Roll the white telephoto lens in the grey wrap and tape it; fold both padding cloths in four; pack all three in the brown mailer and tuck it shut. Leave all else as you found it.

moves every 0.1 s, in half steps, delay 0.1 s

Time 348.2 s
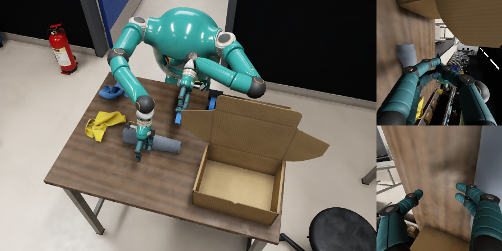C554 R450778419490592463528539588064t500459645i512540646m488540647e421725507 L490748455477537410487407465000t500502645i512494647m488498646e571740479

R503478508
R503476515
R506478523
R509480536
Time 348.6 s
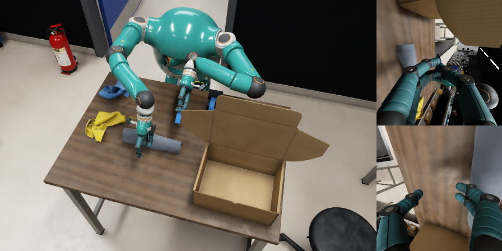C554 R451773422490592462528539588064t500459645i512540646m488540647e420723507 L490748455477537410487407465000t500502645i512494647m488498646e571740479

R512484547
R512490551
R512500551
R513504549503500499500e477480513
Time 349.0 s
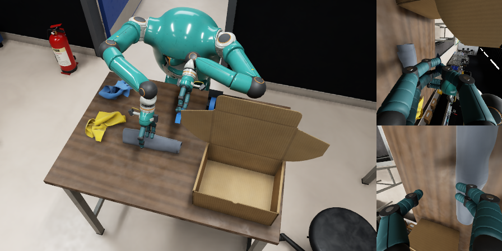C554 R454770432490592462528539588064t500459645i512540646m488540647e413718510 L490748455477537410487407465000t500502645i512494647m488498646e571740479

R512506547
R512508542503500499500
R509512536
R508516529
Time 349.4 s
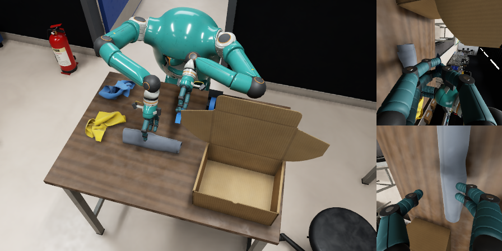C554 R456771441490592463528538588064t500459645i512540646m488540647e408714513 L490748455477537410487407465000t500502645i512494647m488498646e571740479

R505518521
R503516515
R503512511
R502506505
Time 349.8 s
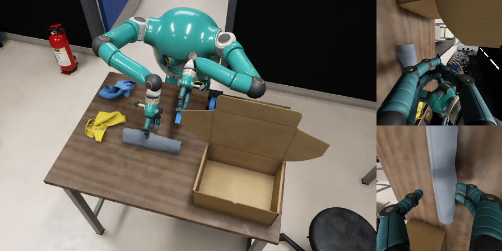C554 R457774445490593463528538588064t500459645i512540646m488540647e406715514 L490748455477537410487407465000t500502645i512494647m488498646e571740479

hold
hold
R499502497
R500504496
R499504493
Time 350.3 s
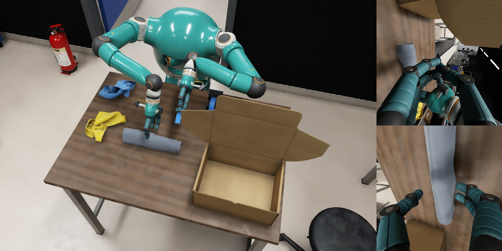C554 R457775446491593464529538588064t500459645i512540646m488540647e405715514 L490748455477537410487407465000t500502645i512494647m488498646e571740479

R500506491497500501500
R500508487
R498510486
R496512482
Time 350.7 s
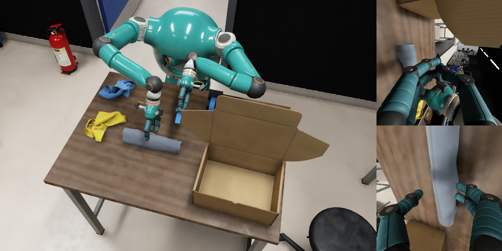C554 R457777444490592463528539588064t500459645i512540646m488540647e406716513 L490748455477537410487407465000t500502645i512494647m488498646e571740479

R494512481
R495506479
R493498478
R493494478
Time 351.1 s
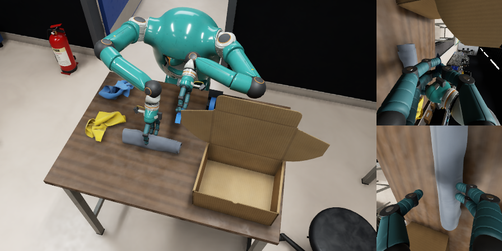C554 R456779440490592463528539588065t500459645i512540646m488540647e408718512 L490748455477537410487407465000t500502645i512494647m488498646e571740479

R492492476
R492494476
R492496476i500500501
R494498477
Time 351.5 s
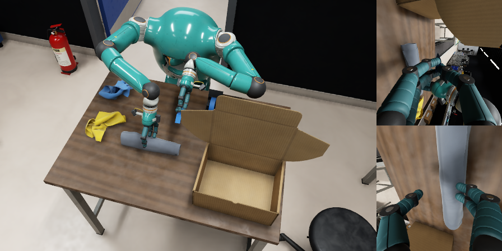C554 R455777435490592463528538588065t500459645i512540646m488540646e410719511 L490748455477537410487407465000t500502645i512494647m488498646e571740479

R492498476
R494500477m500499500
R495504479
R496504482
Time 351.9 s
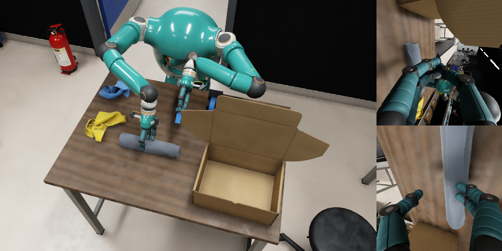C554 R454775430490592463529538588064t500459645i512540647m488540646e413720510 L490748455477537410487407465000t500502645i512494647m488498646e571740479

R497504485
R497506489
R499506493i500503500
hold
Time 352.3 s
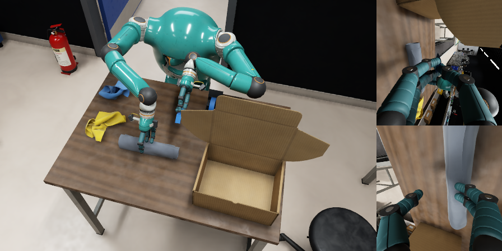C554 R453775427490592463529538588063t500459645i512538647m488539646e415721509 L490748455477537410487407465000t500502645i512494647m488498646e571740479

R499506497i500504500
Rm500502500
Ri500504501m500502501
Ri500504501
R499506497m500502501
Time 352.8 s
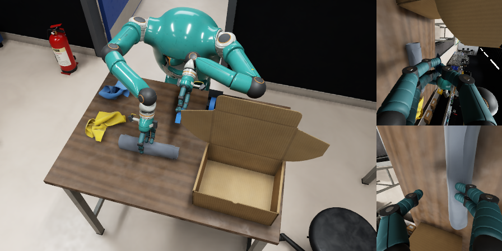C554 R453775427490592463528538588063t500459645i512539646m488539646e415721509 L490748455477537410487407465000t500502645i512494647m488498646e571740479

R497506492i500504500
R497506489500500500500
R496506487503500499500m500502500
R497506485i500504501
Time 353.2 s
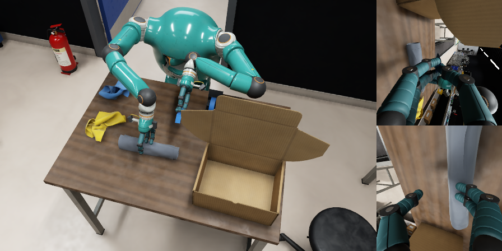C554 R452775425490592463529538588064t500459645i512540646m488540647e416722509 L490748455477537410487407465000t500502645i512494647m488498646e571740479

R497506485i500503501
R497506487
R498506490
Rm500501500
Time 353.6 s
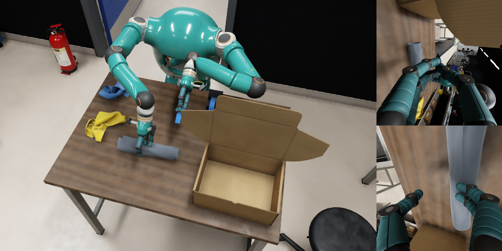C554 R451775423491593464529537588065t500459645i512540647m488541647e419723507 L490748455477537410487407465000t500502645i512494647m488498646e571740479

R501506498
hold
Rm500501500
hold
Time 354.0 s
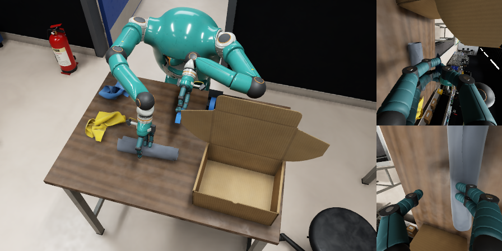C554 R451775422491593464529537588064t500459645i512540647m488540647e420723507 L490748455477537410487407465000t500502645i512494647m488498646e571740479

R500504500m500501500 L496504500
R500502500 L488506501497500501500e490492497
R500498500 L479510501e484480496
R501494498500500500500 L475512501496500500500e478476495
R501492498503500499500 L470518501496500500500e470484493
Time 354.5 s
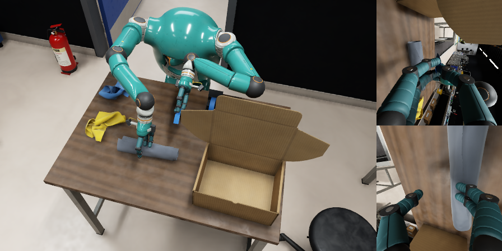C554 R451775422490593464529537588065t500459645i512541647m488540647e420723507 L488749456477536410487407466000t500502645i512494647m488498646e569738479

R502490501i500500499m500499500 L466522500495500502500e466490492
R502486501503500499500i500498499 L460526500493502501500e459490492
R501486498 L456530498493502501500e454488494
R499488497503500499500i500498500 L455534495493500501500e452488493
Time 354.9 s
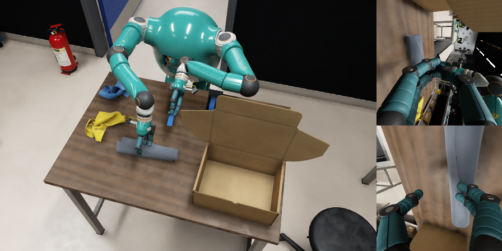C554 R451773422491594466529535589066t500459645i512542647m488540647e421723507 L480754455476532408487405470000t500502645i512494647m488498646e562735477

R499486497504498497500 L458534494493500501500e451490495
R499488497505500498500 L460538491495500502500e454496497
R499486497504500500500 L462536487495500502500e459498497
R499486497503500499500 L468534484495500502500e464490500
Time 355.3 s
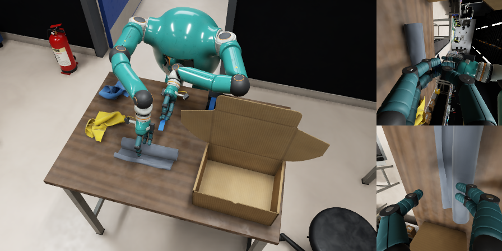C554 R451770421492595469529532590064t500459645i512540646m488540647e424722507 L471761454476527407488404475000t500502645i512494647m488498646e551733476

R497494496503500499500 L473534486e465490502
R500488496 L478524486497502501500e474486502
R501498498503500499500 L481526488497502501500e477490502
R498492499 L488518489e480486503
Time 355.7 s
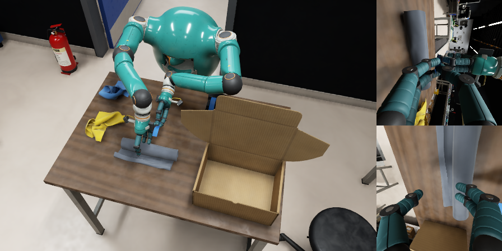C554 R451768421493595470529531591064t500459645i512540646m488540647e428722507 L465767451476524406489403478000t500502645i512494647m488498646e544731476

R499490497500500500500 L490508493e485482503
hold
R500504500502500501500 L500504500
R500496500
